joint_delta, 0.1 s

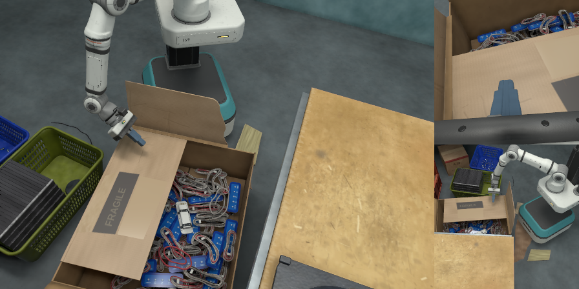R joints 50 73 90 63 55 20, 503 -279 442, 45 61 -66, 81 -59 0, 0. Torso joints 282. Camera 1317 -264 1498, -57 20 -80, 24 97 7

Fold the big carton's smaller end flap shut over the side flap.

R553487481424541516504
